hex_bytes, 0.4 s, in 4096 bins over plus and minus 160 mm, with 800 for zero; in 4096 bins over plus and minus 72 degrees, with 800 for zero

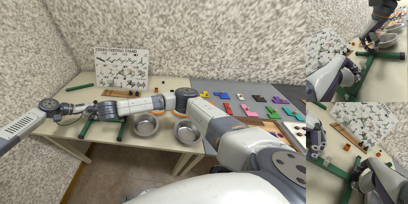R -169 508 365, 1 100 2, 12 -2 99, 20, tips 16 28 124, 24 61 126, 6 63 125, -10 43 56, -22 42 51. L -319 515 371, 41 91 -3, -69 29 -66, 0, tips 15 -44 123, 24 -50 125, 6 -50 123, -10 -43 56, -22 -42 51. Base. Head -20 46. Camera 1403, 0 72 69, 100 0 0

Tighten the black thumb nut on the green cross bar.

80F80B8078037FD732B857FF75281B81089B81D80B890828800800800800800800800800800800800800FF4800800800800800800800800800800800800800800800800800800800800
